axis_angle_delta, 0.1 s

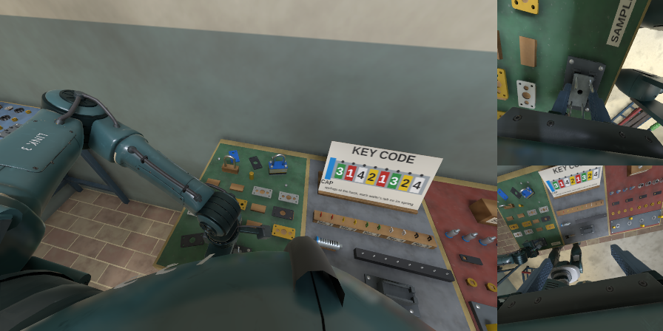R 336 -245 1371, 0 0 -100, 0 -100 0, 110. L 260 111 886, 0 0 -100, -100 1 0, 34. Base. Head 14 48. Camera 106 19 1411, 65 16 -74, 24 -97 0

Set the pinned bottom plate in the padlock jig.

right position: 0.0 0.0 0.0
left position: -0.1 0.0 -0.1; rotation: 0.76 0.65 0.00 2.2; gripper: 0.1
base: 0.0 0.0 0.0
head: -0.1 -0.1
